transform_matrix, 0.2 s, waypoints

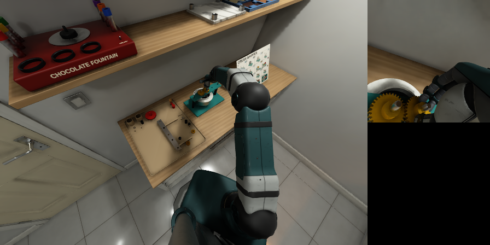R 699 350 155, 0 0 -100, 89 46 0, 14, tips 14 30 124, 24 61 125, 7 58 126. Base. Head 26 58. Camera 2 203 782, 48 23 -85, 43 -90 0
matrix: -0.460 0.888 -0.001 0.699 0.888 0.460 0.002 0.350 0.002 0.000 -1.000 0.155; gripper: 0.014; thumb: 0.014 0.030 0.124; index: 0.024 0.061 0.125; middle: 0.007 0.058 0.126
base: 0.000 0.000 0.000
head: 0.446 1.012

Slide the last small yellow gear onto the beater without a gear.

matrix: -0.459 0.888 -0.001 0.699 0.888 0.459 0.001 0.350 0.001 0.000 -1.000 0.155; gripper: 0.021; thumb: 0.014 0.026 0.124; index: 0.024 0.065 0.125; middle: 0.006 0.062 0.126
head: 0.444 1.011
